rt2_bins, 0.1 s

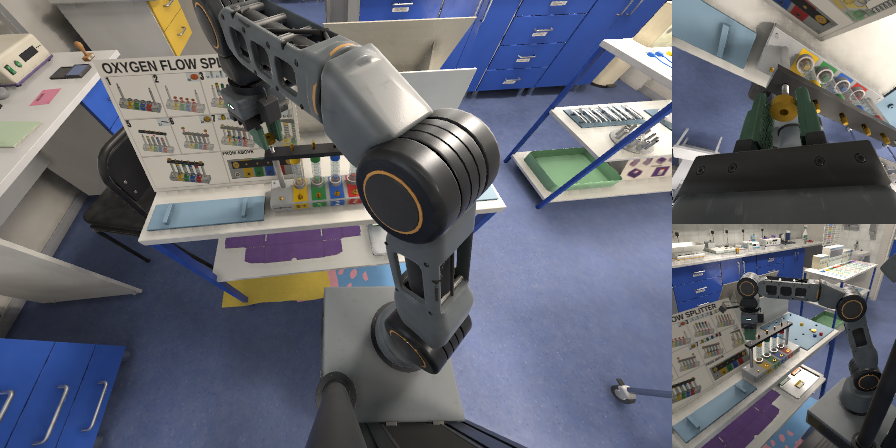R 408 304 189, 0 0 -100, 72 -70 0, 27. Base. Camera 8 166 495, 52 -1 -86, -1 -100 0

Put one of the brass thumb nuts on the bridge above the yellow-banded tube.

0 128 128 126 128 128 128 199 128 128 128
